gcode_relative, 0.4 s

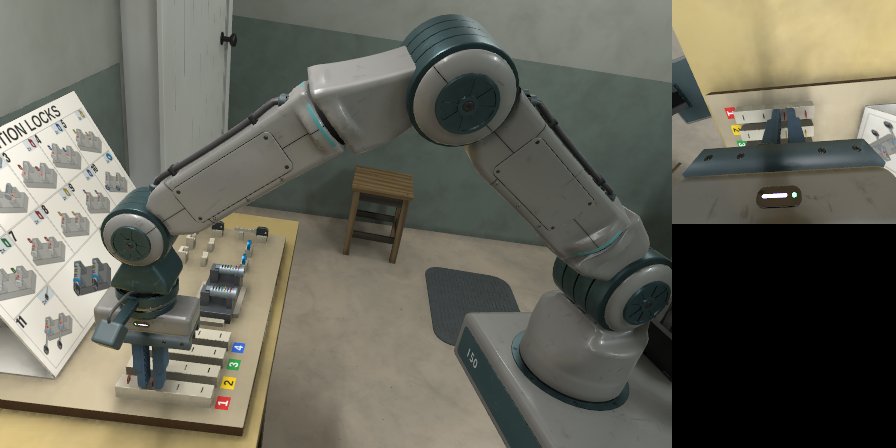R 645 -38 880, 0 0 -100, 98 -21 0, 9. Base. Camera 572 464 1390, -23 -85 -47, -97 19 14

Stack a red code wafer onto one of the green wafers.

G91 G1 X0.1 Y0.0 Z0.5 A0.0 B0.0 C0.0 S0.0
